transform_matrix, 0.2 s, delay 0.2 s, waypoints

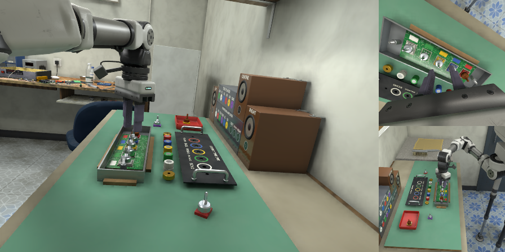R 616 -13 89, 0 0 -100, -52 86 0, 35. Base. Camera 579 -616 272, 29 92 -27, 95 -27 12
matrix: -0.855 -0.518 0.000 0.616 -0.518 0.855 -0.004 -0.013 0.002 -0.003 -1.000 0.089; gripper: 0.035
base: 0.000 0.000 0.000

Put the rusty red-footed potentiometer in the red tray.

matrix: -0.849 -0.528 -0.003 0.629 -0.528 0.849 -0.008 0.054 0.007 -0.005 -1.000 0.086
base: -0.001 0.000 0.000
